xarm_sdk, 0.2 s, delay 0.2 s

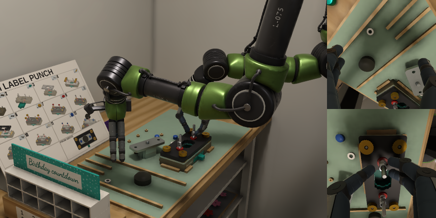R 418 -56 87, -3 -3 -100, -100 -8 3, 21, tips 0 -20 146, 12 19 147, -12 19 147. L 525 208 111, 0 1 -100, 64 -77 -1, 126, tips 0 73 146, 12 -71 147, -12 -71 147. Base. Camera -110 1019 630, 48 -80 -37, -85 -52 2
right.set_servo_cartesian([417.7, -55.9, 86.5, 178.1, -1.6, -85.6])
right.set_gripper_position(144)
right.move_thumb(0.0, -19.6, 145.8)
right.move_index(11.5, 18.8, 147.0)
right.move_middle(-11.5, 18.9, 147.1)
left.set_servo_cartesian([525.0, 207.8, 111.4, -179.7, -0.1, 39.7])
left.set_gripper_position(850)
left.move_thumb(0.0, 72.7, 146.1)
left.move_index(11.5, -70.9, 147.1)
left.move_middle(-11.5, -71.2, 147.1)
base.move(0.0, 0.0, 0.0)

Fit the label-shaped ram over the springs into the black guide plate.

right.set_servo_cartesian([433.7, -39.5, 125.6, 178.6, -1.7, -90.1])
right.set_gripper_position(268)
right.move_thumb(0.0, -31.6, 145.8)
right.move_index(11.5, 30.8, 147.0)
right.move_middle(-11.5, 30.0, 147.1)
left.set_servo_cartesian([524.9, 207.7, 111.5, -179.7, -0.1, 39.7])
left.set_gripper_position(603)
left.move_thumb(0.0, 52.7, 145.9)
left.move_index(11.5, -51.2, 147.0)
left.move_middle(-11.5, -50.9, 147.0)
base.move(-0.1, -0.1, 0.0)
